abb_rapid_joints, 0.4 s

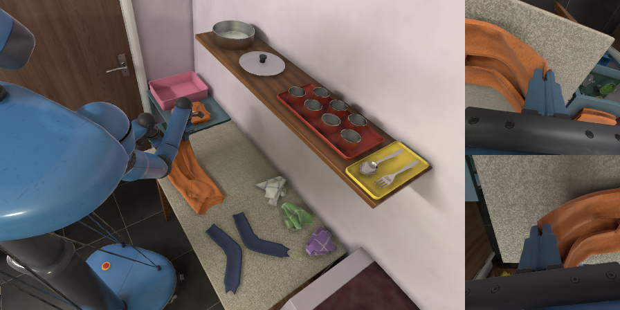R joints -1 30 81 3 -109 -142, 611 -196 149, 4 5 -100, -59 -81 -6, 4. L joints -40 24 90 -5 -104 2, 495 -107 148, 19 -5 -98, 59 80 7, 4. Torso joints 725. Base. Camera -308 -599 1147, 66 10 -75, 24 -97 7
T_ROB_R: MoveAbsJ [-1.0,29.9,81.1,2.8,-108.6,-141.9], vmax, fine, tool0;
T_ROB_R: g_MoveTo 3.9;
T_ROB_L: MoveAbsJ [-39.8,23.7,90.2,-4.6,-103.6,1.7], vmax, fine, tool0;
T_ROB_L: g_MoveTo 3.9;
Set_torso [725.1];
Set_base [0.0,0.0,0.0];

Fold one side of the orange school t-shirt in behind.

T_ROB_R: MoveAbsJ [0.6,28.7,85.4,4.3,-110.8,-142.9], vmax, fine, tool0;
T_ROB_R: g_MoveTo 2.4;
T_ROB_L: MoveAbsJ [-41.9,23.8,92.3,-6.5,-104.9,2.9], vmax, fine, tool0;
T_ROB_L: g_MoveTo 0.0;
Set_base [-0.1,-0.1,0.0];
